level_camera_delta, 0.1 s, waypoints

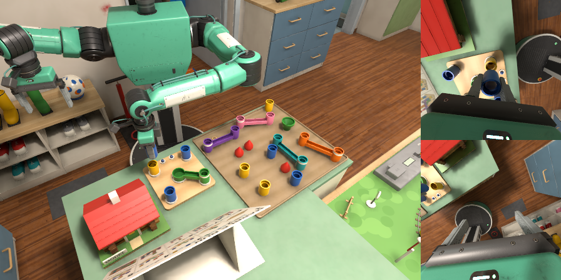R -514 490 640, 0 100 0, -97 0 -23, 110. L -214 664 601, 1 100 0, -18 0 98, 37. Base. Camera 1561, -1 71 70, 100 1 0

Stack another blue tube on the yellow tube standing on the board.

R501500501500500500500 L492506497499500500489 B500500499
